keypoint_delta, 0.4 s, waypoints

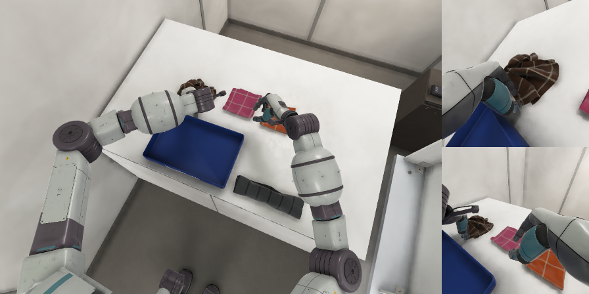R 111 912 499, -53 84 13, 8 -10 99, 11, tips 22 36 153, 23 81 155, 9 54 93. L -170 1020 591, -7 100 -4, 60 1 -80, 8, tips 21 -38 153, 23 -79 155, 8 -54 93. Base. Camera 1847, -4 93 36, 100 4 0

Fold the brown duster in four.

R500501501500499505500500496t500499500i500500500m500500500 L499508500496499504505500492t500495500i501507500m500500500 B500500500
